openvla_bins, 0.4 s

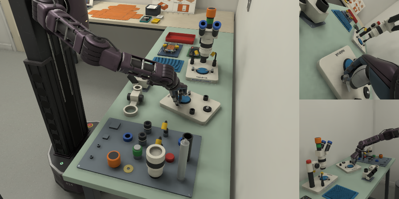R 121 6 1036, 17 85 50, 46 -52 72, 5, tips 12 29 104, 19 47 106, 5 45 105, -8 36 47, -18 35 43. Base. Camera 651, 0 -81 -59

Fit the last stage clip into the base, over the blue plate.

128 128 128 128 128 128 96 128 117 128 128 140 127 128 142 128 128 126 132 128 126 131 128 128 128
